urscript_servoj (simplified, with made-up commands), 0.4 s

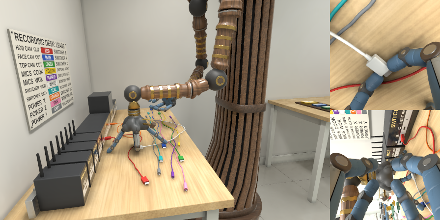R joints -62 -36 7 107 -105 -26 -20, 437 -2 175, 85 50 -16, -45 56 -70, 38, tips 0 -29 179, 29 0 179, 0 29 179, -29 0 179. L joints -11 2 12 87 0 -90 -87, 551 248 3, -1 0 -100, -8 100 0, 17, tips 0 18 162, 148 0 156, 0 -18 162, -136 0 166. Torso joints 599. Base. Camera 535 1170 436, -14 -96 -25, -99 15 -3
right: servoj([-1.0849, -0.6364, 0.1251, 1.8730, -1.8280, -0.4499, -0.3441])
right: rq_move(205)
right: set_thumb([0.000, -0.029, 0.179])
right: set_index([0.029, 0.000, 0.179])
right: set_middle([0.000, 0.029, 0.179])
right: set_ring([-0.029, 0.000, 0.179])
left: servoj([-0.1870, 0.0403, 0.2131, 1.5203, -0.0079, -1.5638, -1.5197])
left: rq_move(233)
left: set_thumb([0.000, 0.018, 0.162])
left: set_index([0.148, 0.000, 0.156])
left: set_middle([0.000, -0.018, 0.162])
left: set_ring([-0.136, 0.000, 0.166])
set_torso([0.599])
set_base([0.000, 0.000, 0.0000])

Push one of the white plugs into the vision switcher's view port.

right: servoj([-1.0839, -0.6361, 0.1253, 1.8737, -1.8264, -0.4483, -0.3460])
right: set_thumb([0.000, -0.029, 0.178])
right: set_ring([-0.028, 0.000, 0.179])
left: servoj([-0.1891, 0.0300, 0.2112, 1.5276, -0.0069, -1.5490, -1.5161])
left: rq_move(253)
left: set_thumb([0.000, 0.015, 0.160])
left: set_index([0.140, 0.000, 0.163])
left: set_middle([0.000, -0.013, 0.159])
left: set_ring([-0.131, 0.000, 0.170])
set_base([0.000, 0.000, -0.0004])
